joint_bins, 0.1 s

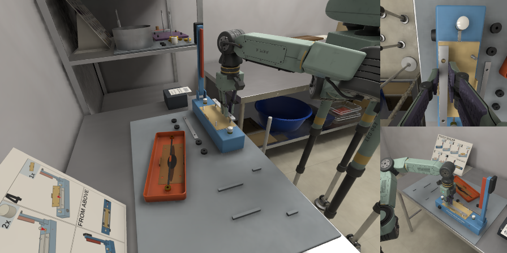R joints -70 113 73 119 62 93 -159, 611 28 921, 0 0 -100, 96 27 0, 15. Torso joints 562. Base. Camera 749 674 1281, 2 -84 -55, -100 2 -6

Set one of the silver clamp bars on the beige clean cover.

128 127 130 129 130 127 128 0 128 128 128 128
